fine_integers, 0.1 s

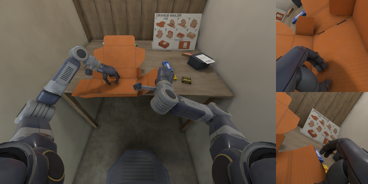R 492 -116 98, 60 -8 -80, 76 -26 59, 70, tips 14 2 124, 23 88 125, 7 88 125, -10 40 66, -21 39 59. L 551 169 17, 0 0 -100, -35 94 0, 25, tips 16 -27 124, 23 -67 125, 6 -68 125, -9 -41 65, -21 -40 59. Base. Head 0 50. Camera 108 0 443, 64 0 -76, 0 -100 0
49222,-11631,9822,21032,15625,6244,7024,1390,248,12395,2331,8788,12526,671,8758,12492,-992,3999,6576,-2147,3906,5949,55141,16900,1713,-5517,30884,-50,2541,1576,-2673,12374,2350,-6670,12506,602,-6758,12508,-947,-4072,6516,-2111,-3971,5869,0,0,0,11,8698

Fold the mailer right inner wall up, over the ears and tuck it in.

49444,-8982,11349,21205,16143,6525,6552,1553,682,12479,2329,8804,12526,669,8774,12494,-1075,4011,6612,-2065,3901,5984,55037,16972,651,-5514,30947,-16,2791,1495,-2529,12428,2363,-6810,12521,609,-6845,12548,-949,-4074,6532,-2074,-3974,5822,4,0,2,17,8695
